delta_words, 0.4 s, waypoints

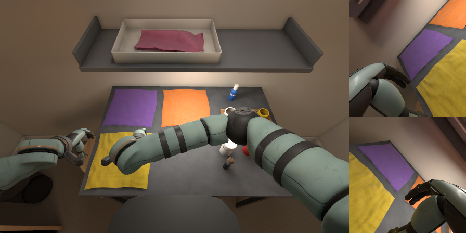R -121 546 250, 1 100 4, 0 -4 100, 57, tips 13 4 104, 18 74 105, 3 74 105. L -318 546 250, 0 100 4, 0 4 -100, 58, tips 13 -4 104, 18 -74 105, 4 -75 105. Base. Head 0 52. Camera 691, 0 82 57, 100 0 0

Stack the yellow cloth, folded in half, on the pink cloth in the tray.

R left 17 down 94 near 11 tipnear 2 tipleft 1 close 1t500500500i500500500m500500500 L left 15 down 95 near 13 tipnear 2 close 1t500500500i500500500m500501500 B500500500
